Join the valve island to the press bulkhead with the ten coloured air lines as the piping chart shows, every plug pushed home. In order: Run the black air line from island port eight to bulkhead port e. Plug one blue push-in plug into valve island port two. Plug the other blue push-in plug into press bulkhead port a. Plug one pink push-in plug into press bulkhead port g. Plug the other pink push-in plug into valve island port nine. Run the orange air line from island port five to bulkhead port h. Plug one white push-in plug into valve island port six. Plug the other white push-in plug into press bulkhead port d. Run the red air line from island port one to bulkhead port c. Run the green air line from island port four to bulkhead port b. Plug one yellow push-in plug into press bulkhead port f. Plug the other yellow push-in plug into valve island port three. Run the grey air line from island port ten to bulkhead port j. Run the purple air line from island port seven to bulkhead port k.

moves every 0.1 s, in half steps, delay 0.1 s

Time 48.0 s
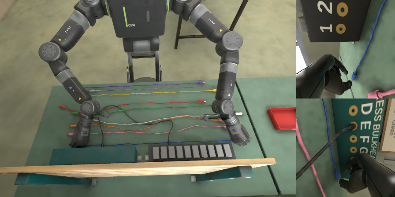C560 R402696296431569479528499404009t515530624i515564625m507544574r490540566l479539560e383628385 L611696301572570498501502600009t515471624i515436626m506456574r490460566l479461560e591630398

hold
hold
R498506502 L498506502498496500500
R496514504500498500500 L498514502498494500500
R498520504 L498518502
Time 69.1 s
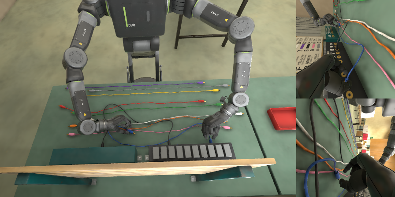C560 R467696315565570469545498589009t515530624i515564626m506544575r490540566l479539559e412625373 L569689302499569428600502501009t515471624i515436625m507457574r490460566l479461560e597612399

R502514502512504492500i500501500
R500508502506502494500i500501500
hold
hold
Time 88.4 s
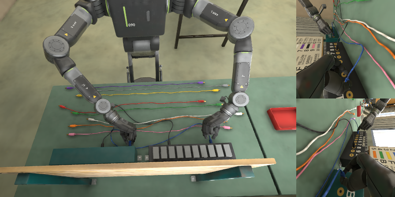C560 R471689296505569428600498505001t517536624i516559625m506545562r490543556l478542551e398613375 L569689302499569428600502501009t515471624i515436625m507457574r490460566l479461560e597612399

R495496484t501520493i504481493
R494496486t501522492i504479492
Rt500523491i503477490
Ri498475489
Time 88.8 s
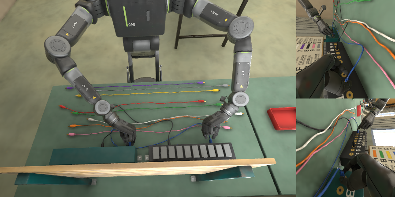C560 R470689294505569428600498505000t518537624i525559626m506545562r490543556l478542551e400613374 L569689303499569428600502500009t515471624i515436625m507457574r490460566l479461560e597613399

R496502492500500502500
Rt502522491i504476489
hold
R494498490498502500500
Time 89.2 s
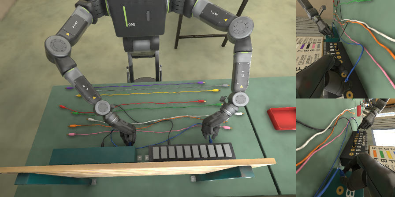C560 R471689294505570429600498506000t516537624i518559626m506545562r490543556l478542551e400612374 L569689302499569428600502501009t515471624i515436625m507457574r490460566l479461560e597613399

R494498490
hold
R494498494t501521492i504480492
R496498500t500519493i503482493
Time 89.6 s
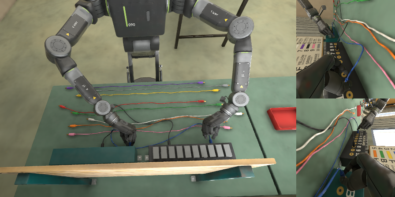C560 R471689294505570429600498505000t516536624i516558625m506545562r490543556l478542551e400613374 L569689302499569428600502501009t515471624i515436625m507457574r490460566l479461560e597613399

R498498504t500510497i500491497
Rt499500500i498498499
Rt501499500i500501500
Rt501499500i500501500
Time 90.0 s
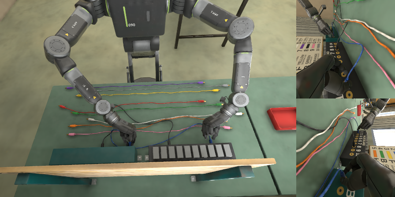C560 R471689295505570428600498505002t515536624i516559626m506545562r490543556l478542551e399612374 L569690302499569428600502501009t515471624i515436625m507457574r490460566l479461560e597613399

Rt501498500i499501500
Rt501498500i499502500
Rt500497499i499503499
hold
Rt500498500i500501500m500500502r500500503l500500502
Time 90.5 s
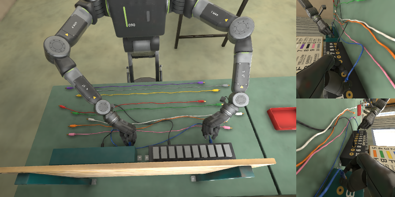C560 R470689295504569428600498505007t516532624i515562625m506545562r490543556l478542551e399613374 L569689302499569428600502501009t515471624i515436625m507457574r490460566l479461560e597612399

Rt499498500m500499507r500498506l501498505
R497498516t499499501m500499505r500499504l501497505
R497502540i499500500m500499508r500498505l501498505
R499502546t500504500i501495500m500500507r500498505l500499504
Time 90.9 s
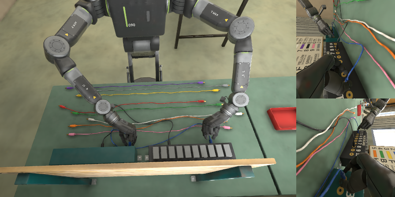C560 R470689296504569428600499505009t515530624i515563626m507544567r490542561l478540555e398612375 L569689302499569428600502501009t515471624i515436625m507457574r490460566l479461560e597612399

R497502526t500505500r500499505
R498500506t500505500i501494500
R498500498t499504500i500495500r500500501
R500498498t500505500i500495500
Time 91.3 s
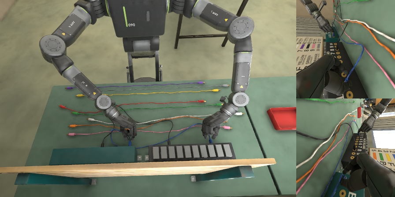C560 R470690301504569428600498505002t515534624i516559626m507544574r490540566l478539559e395613376 L569689302499569428600502501009t515471624i515436625m507457574r490460566l479461560e597612399

R498498498t500505500i501494500
R498496496t500505500i501494499
R496496492t500505500i501494499
R496494486t500507499i501493498
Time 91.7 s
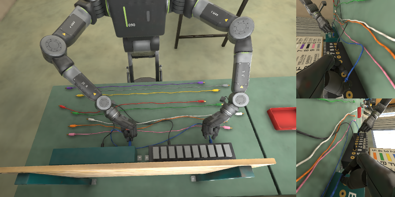C560 R470690300505570428600498505000t516538625i517554626m507544574r490540566l478539559e396613376 L569689302499569428600502501009t515471624i515436625m507457574r490460566l479461560e597612399

R497494482t500506498l501500500
R497494478t500511496i502487496m500500498r500500498l501500498
R495494476t500516494i503482493m500500497r500500497
R495492474t499517494m500500497l501500497
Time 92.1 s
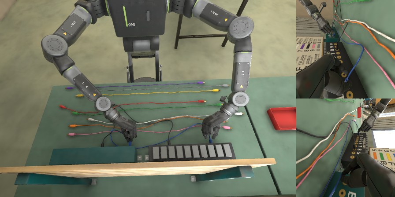C560 R470690299505570429600498505000t517539625i517553626m507544574r490540566l479539559e397612375 L569689303499569428600502500009t515471624i515436625m507457574r490460566l479461560e597613399

R493494472m500500497r500500497
Rm500500497r500500497l501501498
R495496476m500500497l500500498
Rm500500497r500500497l500500498
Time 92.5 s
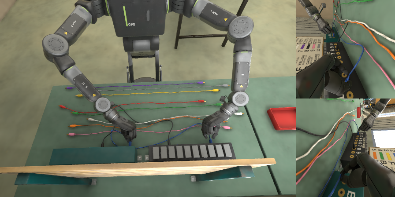C560 R470689298505570429600498506000t521540625i522552626m507544569r490540562l479540555e398612375 L569689303499569428600502500009t515471624i515436625m507457574r490460566l479461560e597613399

Rm500500497l500500498
Rm500500497r500501497l500501498
Rm500500497l500501498
R495496476r500501498
